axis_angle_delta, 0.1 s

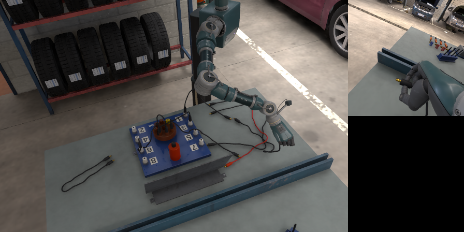R 634 -338 92, 18 27 -95, 83 -56 0, 3, tips 18 32 107, 18 56 109, 6 45 63, -10 43 56, -22 42 51. Base. Camera 865 -1444 1283, -48 55 -68, 80 59 -9

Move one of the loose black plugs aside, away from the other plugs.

position: 2.7 3.1 -4.2; rotation: -0.09 -0.03 -1.00 4.5; gripper: 0.0; thumb: 0.1 1.7 -1.0; index: 0.4 -2.0 -1.3; middle: 0.0 0.0 0.0; ring: 0.0 0.0 0.0; little: 0.0 0.0 0.0
base: 0.0 0.0 0.0
